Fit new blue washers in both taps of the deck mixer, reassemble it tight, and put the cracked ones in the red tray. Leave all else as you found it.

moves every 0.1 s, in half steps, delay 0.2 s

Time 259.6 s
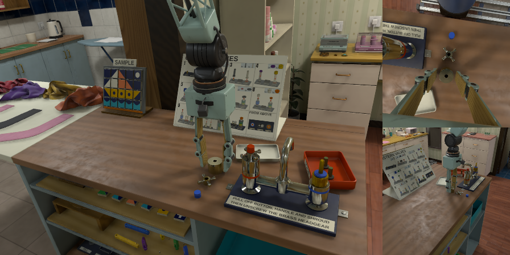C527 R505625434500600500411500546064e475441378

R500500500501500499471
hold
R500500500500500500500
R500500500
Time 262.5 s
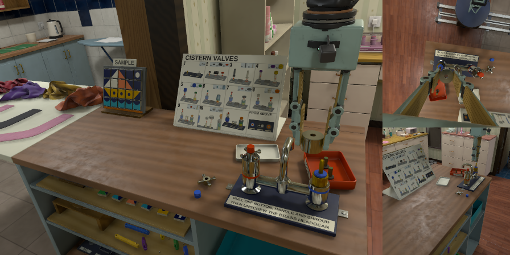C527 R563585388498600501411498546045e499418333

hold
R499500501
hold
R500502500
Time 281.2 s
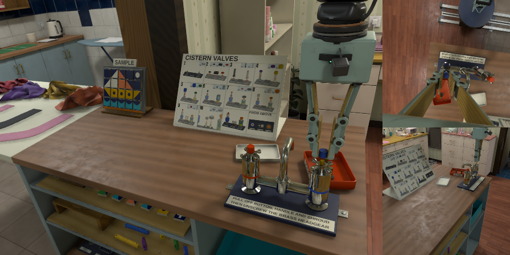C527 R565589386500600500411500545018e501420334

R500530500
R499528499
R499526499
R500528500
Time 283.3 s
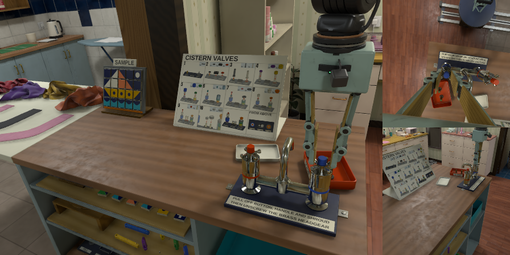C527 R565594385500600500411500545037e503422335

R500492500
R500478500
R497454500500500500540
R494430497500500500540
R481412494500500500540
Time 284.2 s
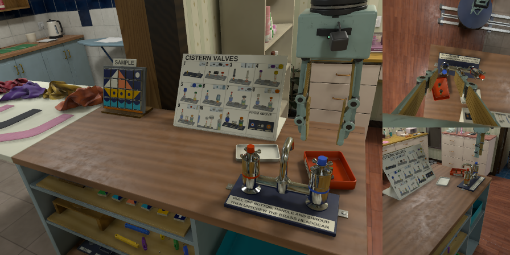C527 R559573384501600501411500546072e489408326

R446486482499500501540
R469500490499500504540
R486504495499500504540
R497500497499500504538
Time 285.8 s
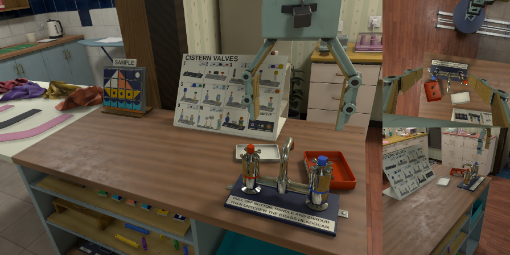C527 R545566379500600500411500546150e480401321

hold
hold
hold
hold
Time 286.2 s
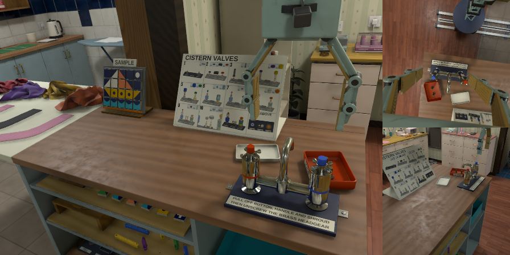C527 R545566379500600500411500546150e480401321

done
